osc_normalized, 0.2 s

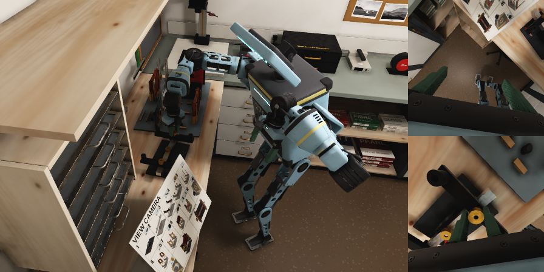R 522 -180 106, 0 0 -100, -91 -42 0, 29. L 317 289 353, 26 0 -97, 0 -100 0, 110. Base. Camera 852 962 1175, -30 -67 -68, -93 37 3

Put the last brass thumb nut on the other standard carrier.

[0.003, -0.001, -0.038, 0.000, 0.000, 0.000, 0.59, 0.000, 0.000, 0.000, 0.000, 0.000, 0.000, -1.00, 0.000, 0.000, 0.000]
